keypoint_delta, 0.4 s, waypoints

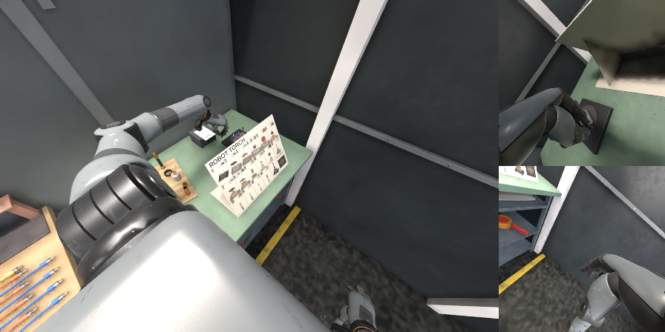R 307 710 -16, 0 100 1, 64 -1 77, 96, tips 17 -13 122, 29 106 123, 6 107 125, -18 107 121. L -152 591 691, -4 98 17, -94 2 -34, 0, tips 16 -38 123, 24 -56 124, 6 -53 125, -13 -41 60. Base. Head 40 52. Camera 1544, 0 78 62, 100 0 0

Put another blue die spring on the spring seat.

R499500499501500501501499501t500500500i500500500m500500500r500500500 L499500499501499501501499501t501495499i500503499m500502499r500500500 B593500500
